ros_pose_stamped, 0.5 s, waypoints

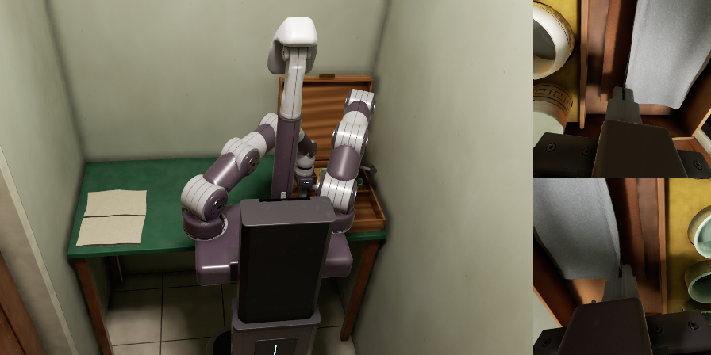R 375 -352 49, -19 0 -98, 98 0 -19, 2. L 376 -180 50, -19 0 -98, -98 0 19, 2. Base. Camera -942 196 1350, 74 -13 -66, -12 -99 6
right_pose: {position: {x: 0.3751, y: -0.3518, z: 0.0491}, orientation: {x: -0.704, y: -0.704, z: 0.067, w: 0.066}}
right_gripper: {position: 0.0023}
left_pose: {position: {x: 0.3762, y: -0.1803, z: 0.0503}, orientation: {x: 0.704, y: -0.704, z: -0.068, w: 0.065}}
left_gripper: {position: 0.0021}
base: {forward: 0.0000, left: 0.0000, turn_left: 0.000}

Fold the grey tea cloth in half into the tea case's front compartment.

right_pose: {position: {x: 0.3844, y: -0.3523, z: 0.0407}, orientation: {x: -0.703, y: -0.704, z: 0.072, w: 0.070}}
right_gripper: {position: 0.0000}
left_pose: {position: {x: 0.3863, y: -0.1807, z: 0.0410}, orientation: {x: 0.703, y: -0.704, z: -0.075, w: 0.073}}
left_gripper: {position: 0.0013}
base: {forward: 0.0001, left: 0.0000, turn_left: 0.000}
